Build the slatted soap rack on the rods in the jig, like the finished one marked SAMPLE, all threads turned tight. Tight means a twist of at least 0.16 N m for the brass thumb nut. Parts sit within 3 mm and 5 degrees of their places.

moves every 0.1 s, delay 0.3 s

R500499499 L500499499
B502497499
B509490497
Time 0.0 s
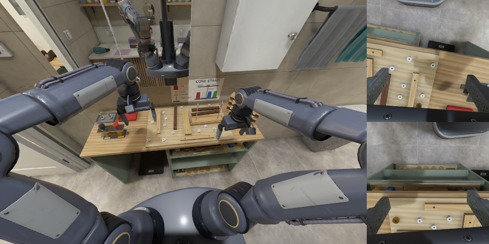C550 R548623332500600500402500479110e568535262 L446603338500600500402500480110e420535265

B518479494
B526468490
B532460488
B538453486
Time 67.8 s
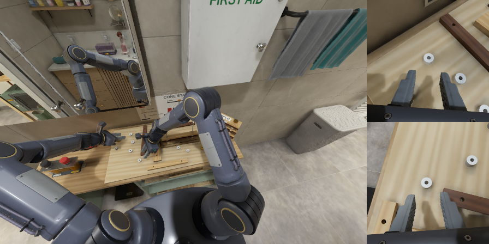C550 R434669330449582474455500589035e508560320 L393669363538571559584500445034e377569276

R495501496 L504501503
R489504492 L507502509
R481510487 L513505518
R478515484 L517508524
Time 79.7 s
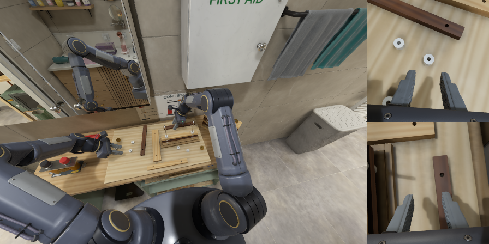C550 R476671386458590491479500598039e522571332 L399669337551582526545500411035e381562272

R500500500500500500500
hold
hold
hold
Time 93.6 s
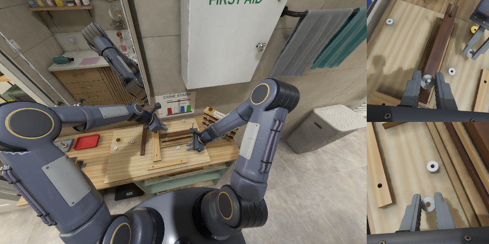C550 R500669344443582504505499600018e555549313 L468646359551582526545500411019e412550289

R521455524 L500505499
R521456523
R520456524
R517459523500499501500
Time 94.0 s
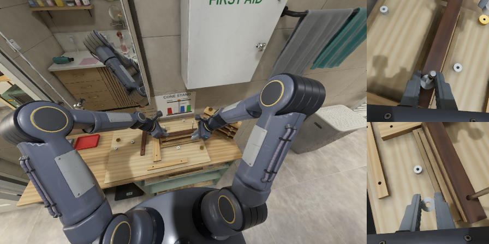C550 R508651354443582503505500600018e554541302 L468656359551582526545500411019e411554293

R508469519 L497498498
R500482513500500500500 L493495496500500500508
R493493506 L488491492
R491500502 L485489488
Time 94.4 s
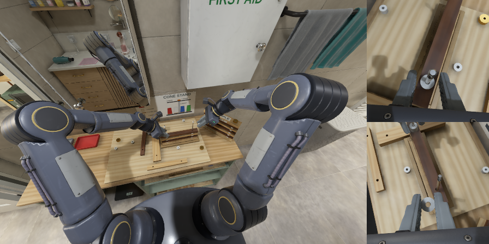C550 R516634364443582503505500600018e555540299 L467656359551582526545500411032e411554293

R492502500 L488490482499502503500
R495502499 L494495476498504505500
L507501468496506508500e514487490
R499500499 L518507461495508511500e525486494
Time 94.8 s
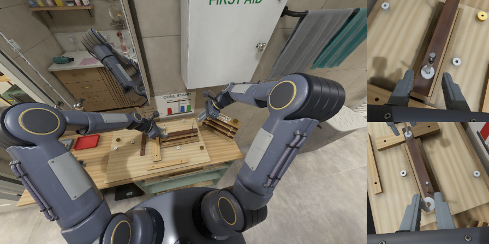C550 R514631367443582503505500600018e554540299 L463653356551582526545500411040e408551289

L528511459495509513500e536486499
L531514459495510514500
L532516460496510514500
L531517462496509513500
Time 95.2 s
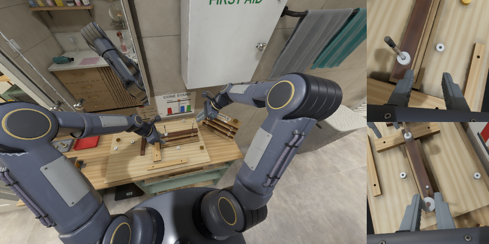C550 R513632367443582503505500600018e554540300 L466654342542589516536500407040e418544284

L525515470497507511500
L518513477498506508500
L509510487499503504500
L503508493
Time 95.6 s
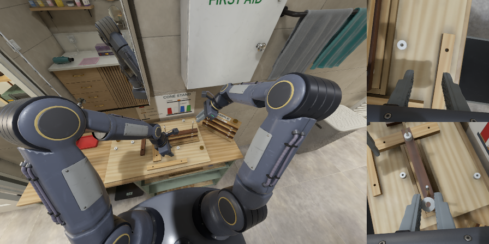C550 R512632367443582503505500600018e554540300 L479661327526596507524500403040e437542285

L499505498500500500500
L499503499
hold
hold
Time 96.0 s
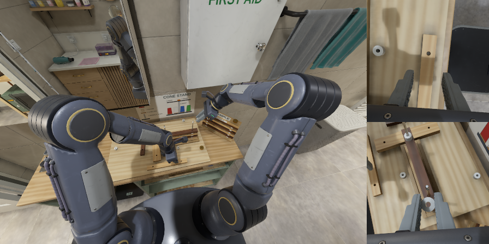C550 R512632367443582503505500600018e554540300 L483665322520598504520500402040e442542286

hold
R494499499 L498504498
R489499499 L496511498
R485499499 L494521499
R484499500 L494527499
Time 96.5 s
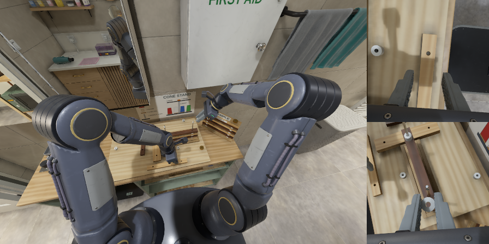C550 R512632367443582503505500600018e554540300 L483665322520598504520500402040e442543287

R487500500 L496527499
R492500499 L498523499
R497501498 L499515499
R499502499 L499507499500500500477
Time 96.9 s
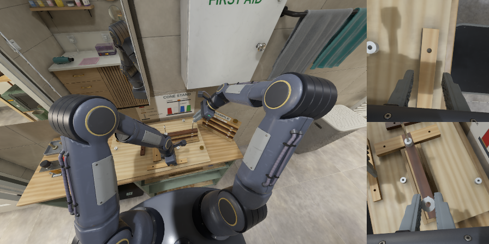C550 R506632367443582503505500600018e551540301 L481675322520598504520500402040e444548294

R499504499 L499502499
R499505499
R500504499 L500500499
R500501499
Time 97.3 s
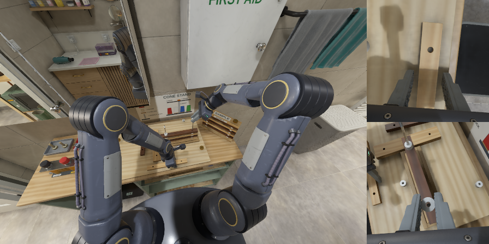C550 R505633367443582503505500600018e551540301 L480680322521598504520500402040e445551298

hold
hold
hold
hold
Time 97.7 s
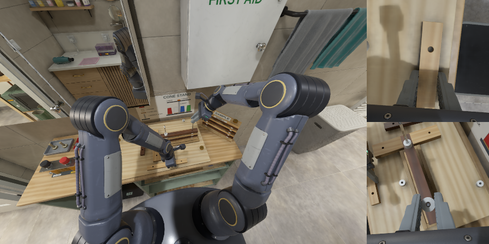C550 R505634367443582503505500600018e551541302 L480680322521598504520500402025e445551298

R500505499
R500513499
R500526499
R499536499
R499540499
R500537498
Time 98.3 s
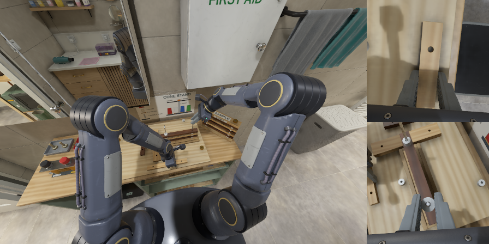C550 R505638367443582503505500600018e551541304 L480680322521598504520500402025e445551298

R500525499
R500513499500500500514
R500505499
R500501499
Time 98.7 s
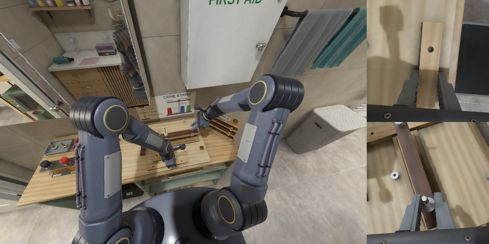C550 R505654367443582503505500600018e550547312 L480680322521598504520500402025e445551298

hold
L499499499
L499496499
R500499499 L500490500
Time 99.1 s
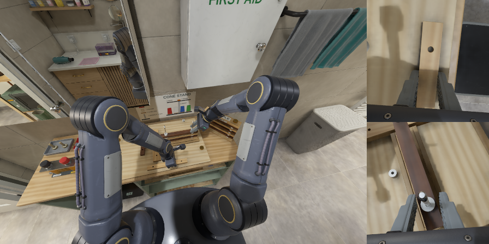C550 R505656367443582503505500600032e550549315 L480680322521598504520500402025e445551298

R503497499 L503477504
R508494498 L507465509e492484480
R518488495 L512458517e494484480
R527482492 L516455525e497488484
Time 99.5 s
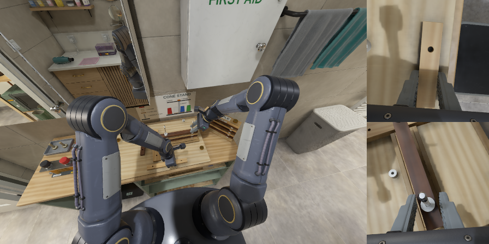C550 R505656367443582503505500600032e550549315 L480678322521598504520500402025e445550297

R534477487500500502500 L520455529e501492488
R536476481500500503500 L520457529e503496493
R537475476500500503500 L520456529e505498496
R535475474500500503500 L520455530500499500500e506499499
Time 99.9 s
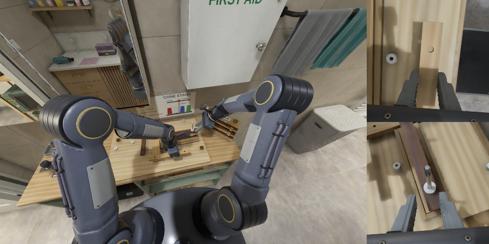C550 R514651365442582503505500600032e554547310 L486661331520598504520500402025e443544289

R534477475500500503500 L519458529
R533477475500500503500 L518459531
R529480477500499503500 L514468529
R524483481 L509479527
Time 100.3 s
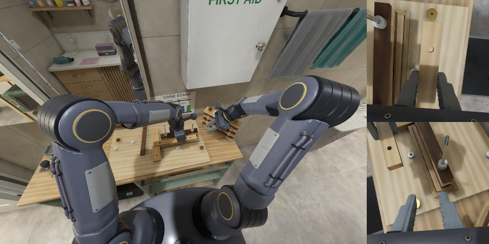C550 R531640355438579503505500600032e562540295 L495641345520598504521500402025e445543287

R515490488500500501500 L503492521
R507494494 L499500515
R502497497 L497503508
L498501504
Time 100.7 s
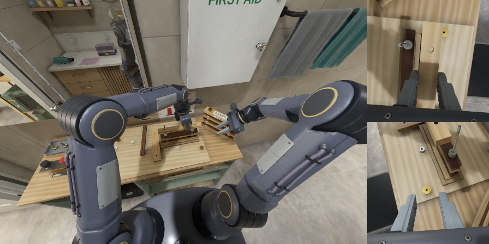C550 R540633348436577503505500600032e565538288 L499631355520598504521499402025e448545290

R499499498 L499500501
hold
hold
hold
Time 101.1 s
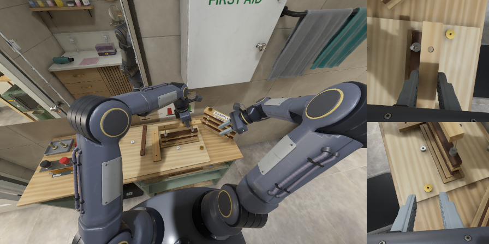C550 R542632347436576503505500600032e565537286 L499632359520598504521500402025e449547293

hold
hold
R498499499
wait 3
L498499503
L496499508
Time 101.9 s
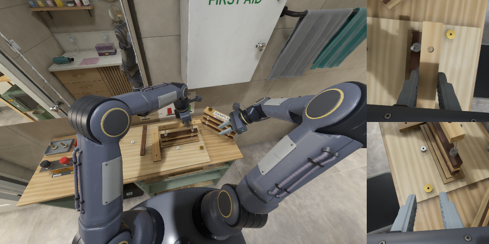C550 R541632347436576503505500600032e565537286 L499632359520598504521500402025e449548293

L495499512
L496499512
L497500509
L498501505
L498501502501500500500
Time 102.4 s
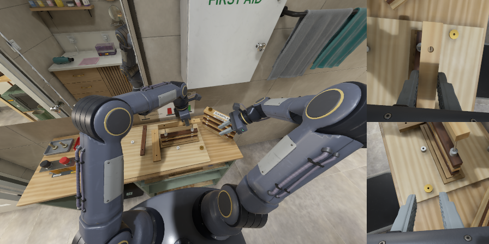C550 R541632347436576503505500600032e565537286 L498632362520598504521500402025e450549295

L499502500
L499503499
L499504499
L499504499
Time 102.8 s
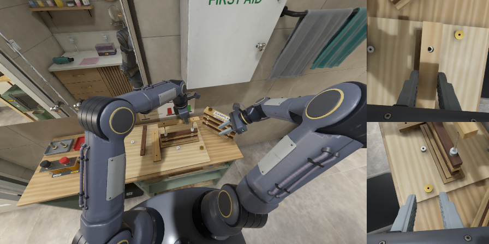C550 R541632347436576503505500600032e565537286 L497633365520598504521500402025e450551297

L499504499
L499503498
hold
hold
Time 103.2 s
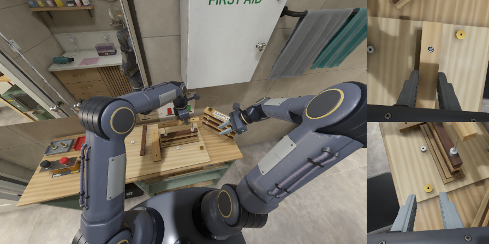C550 R541632347436576503505500600032e565537286 L497635365520598505521500402025e450551297

hold
L500496499
L500494499
L499491498
L499490497
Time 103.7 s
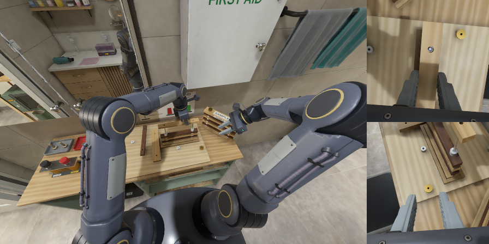C550 R541632347436576503505500600032e565537286 L497636365520598505521500402025e450551297

L501492493
L502496489
L502498486
L502500486
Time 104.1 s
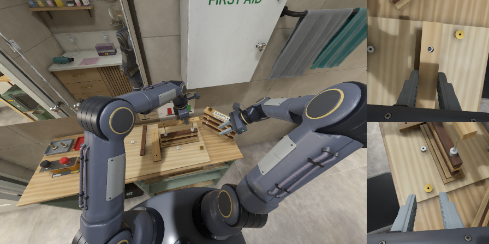C550 R541632347436576503505500600032e565537286 L497633364520598505521500402025e450550296

L501500489
L501500494
L500499497
hold
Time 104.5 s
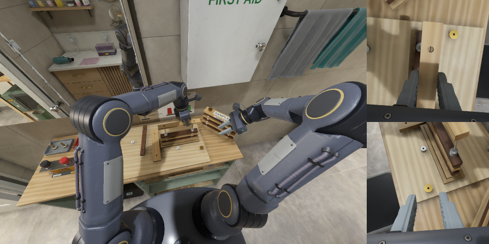C550 R541632347436576503505500600032e565537286 L498632360520598505521500402025e450548293

hold
hold
L498499503
L497499508
L496499512
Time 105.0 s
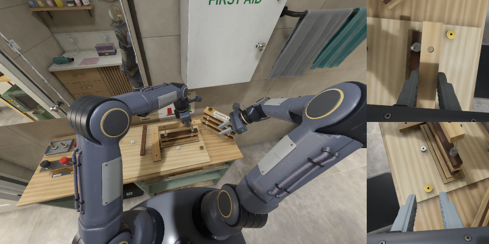C550 R541632347436576503505500600032e565537286 L499632359520598505521500402025e450547292

L496499513
L496500510
L497501506
L499501502
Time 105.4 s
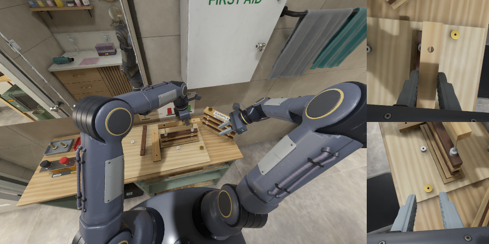C550 R541632347436576503505500600032e565537286 L498632363520598505521500402025e450549294

L499501499
L499503498
L499504499
L499505499
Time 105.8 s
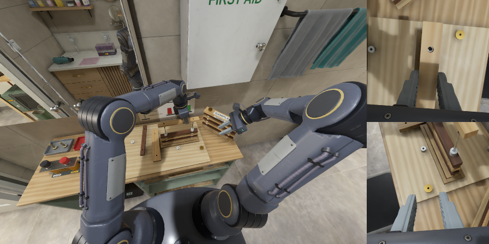C550 R541632347436576503505500600032e565537286 L497633365520598505521500402025e450551297

L499504499
L499503498
hold
hold
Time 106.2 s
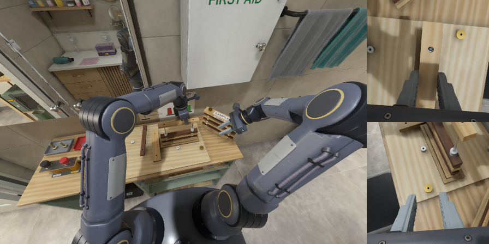C550 R541632347436576503505500600032e565537286 L497635365520598505521500402025e450551297

hold
L500496499
L500494499
L500491498
L499490497
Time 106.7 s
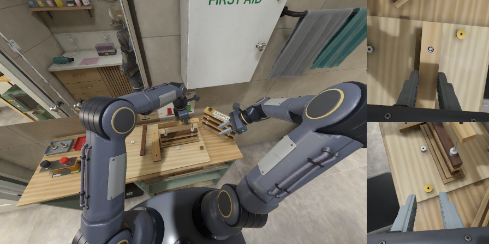C550 R541632347436576503505500600032e565537286 L497636365520598505521500402025e450551297

L500491493
L502495489
L503499486
L502500486
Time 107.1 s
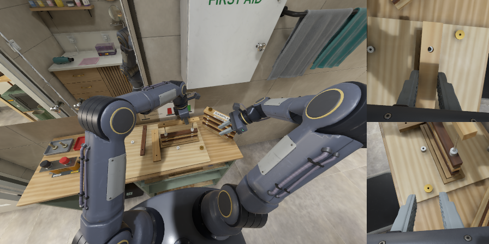C550 R541632347436576503505500600032e565537286 L497633365520598505521500402025e450551296

L501500489
L500499493
hold
hold
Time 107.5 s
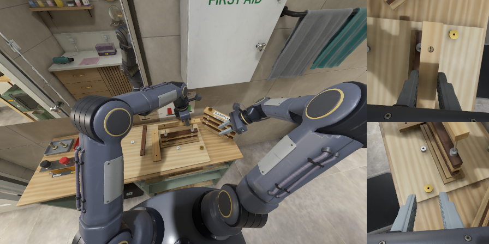C550 R541632347436576503505500600032e565537286 L499632360520598505521500402025e450547293

hold
L499500503
L498500508
L496500512
L496499513
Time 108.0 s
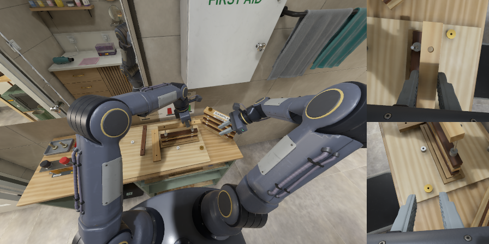C550 R541632347436576503505500600032e565537286 L499632359520598505521500402025e450547292

L496499510
L498500506
L499501502
L499502499
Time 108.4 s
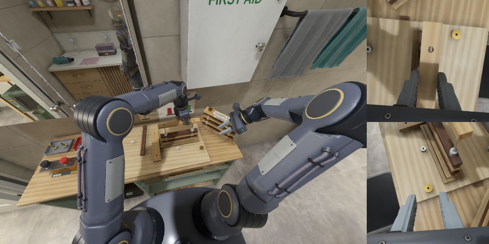C550 R541632347436576503505500600032e565537286 L498632363520598504521500402025e450550295

L499503498
L499504499
L499505499
L499505499
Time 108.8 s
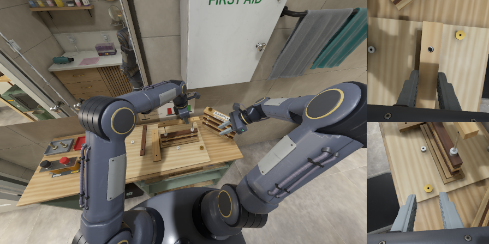C550 R541632347436576503505500600032e565537286 L497634365520598505521500402025e450551297

hold
hold
hold
L499504498
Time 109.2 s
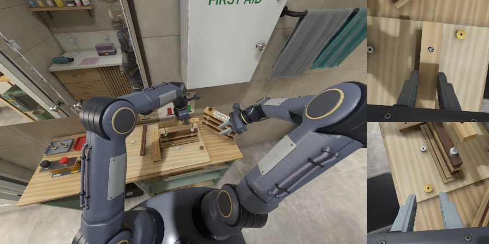C550 R541632347436576503505500600032e565537286 L497636365520598505521500402025e451551297

L499511498
L499521499
L499529499e500511511
L499532499
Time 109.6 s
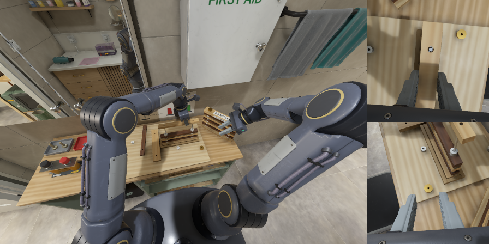C550 R541632347436576503505500600032e565537286 L497638365520598505521500402025e451552298

L499530499
L500520499
L499512499500499500513
L499504499
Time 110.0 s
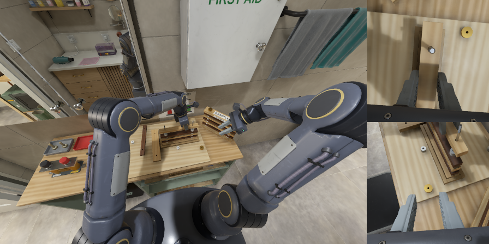C550 R541632347436576503505500600032e565537286 L497649365520598504521500402025e451555301

L499501499500500500500
hold
R499499500500500500503
R498500502500501500500
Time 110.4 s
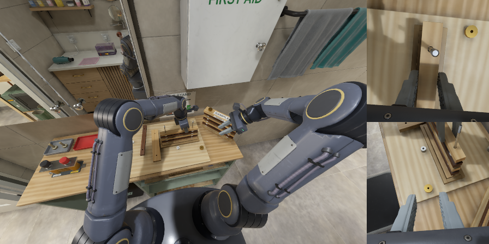C550 R541632347436576503505500600032e565537285 L497654365520598504522500402038e452557303

R494502506500503500500
R487505514500509499500 L499497499
R479509523500514498500 L499494499
R473511531500518498500 L498487498
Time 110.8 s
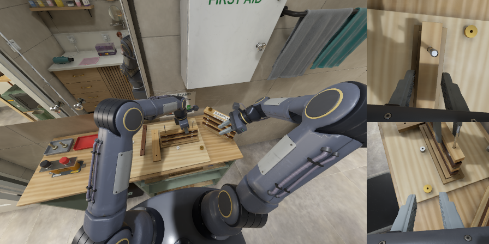C550 R541633348436576504507500600035e565538286 L497654365520598504521500402038e452557303

R471512534500519498500 L496482495
R471512535499520498500 L489482488500499498500
R470512536499521498500 L481487480501498497500
R471511537500521498500 L471492472501497496500
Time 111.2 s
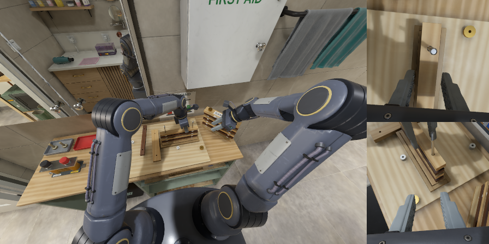C550 R531637360440578518529500596035e562538291 L497649364520598504521500402038e451555301

R471510538500521498500 L464496466501496495496
R472507540500521498500 L458499466501496495500
R474504542500521499500 L455502469501496495500
R477500543501520500500 L453504475502497495500
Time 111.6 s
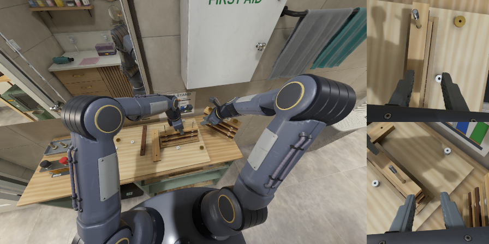C550 R519643376450580533556501583035e555541300 L486646354525596507525500403038e440546292

R478497541502518501500 L450505481502497494500
R478500533502518501500 L448507488502497494500
R476507523502518501500 L446509494501496494500
R476517512500519500500 L447512498501496495500
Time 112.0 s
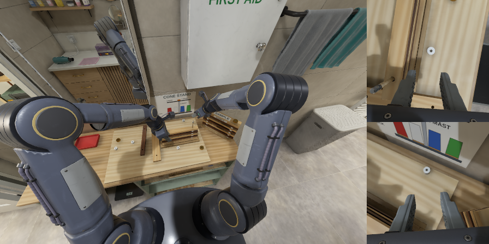C550 R511644391460580544574500567035e546543307 L470647345531594510530501404034e429542284

R478524505498519499500 L448513502502496495500e464512497
R482531500494518497500 L449514504502497495500
R486535498490516496500 L448515506502497495500
R489534498489513496500 L449516507502496495500
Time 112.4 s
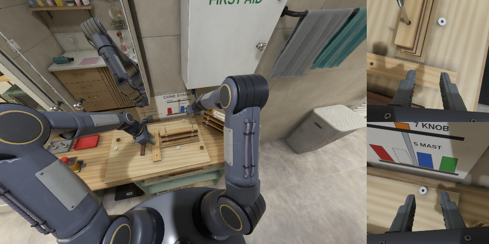C550 R500650400474581553591501542035e525548313 L446652343539591515535500406034e410544279

R493532498490511496500 L450516507502496495500
R497525500493507498500 L450515508503496495500
R498517502496504499500 L450516509503497495500
R501508502498501500500 L452515509502497496500
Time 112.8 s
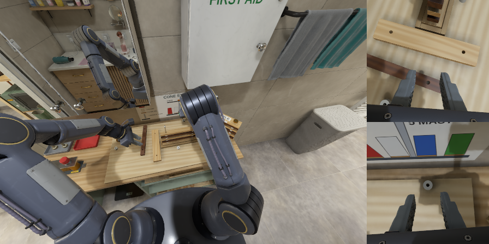C550 R495664399489589545597500524035e500560314 L425659346545587520540500408034e397551279

R500504501499500500500 L457513510502497496500
L466511509
L479509508501499498500
L490506506
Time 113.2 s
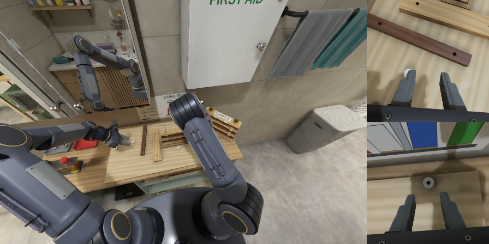C550 R495669400491591541598500521035e496565316 L406665349549584524544500410034e389559280

L498505504
L503503502
L503502501
hold
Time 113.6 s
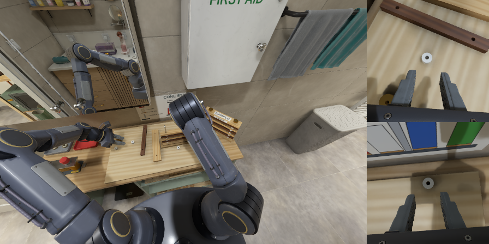C550 R495669400491591541598500520035e496565316 L398669353552582526545500411034e384566283

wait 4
R503499499 L502498500
hold
hold
hold
